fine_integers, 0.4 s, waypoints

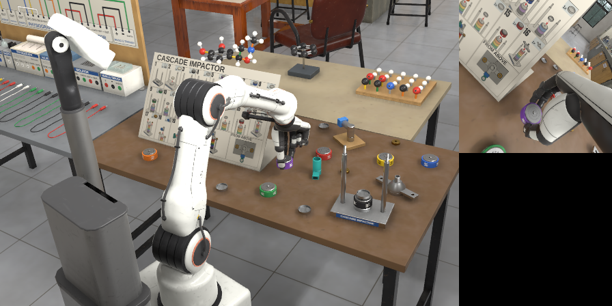R 658 166 70, -5 -2 -100, 91 41 -6, 49, tips 21 31 177, 34 101 178, 9 101 178, -14 59 82, -31 59 74. Base. Camera -578 -875 1083, 59 62 -52, 69 -72 -7
65845,16556,7017,-16826,-26157,761,4873,2140,3093,17662,3370,10128,17832,894,10065,17773,-1383,5885,8189,-3055,5869,7395,0,0,0

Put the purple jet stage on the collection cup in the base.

66964,8226,12488,-13965,-27796,938,3448,2208,4429,17447,3274,9356,17700,888,9534,17649,-1483,6085,7989,-3055,5912,7265,5,19,2
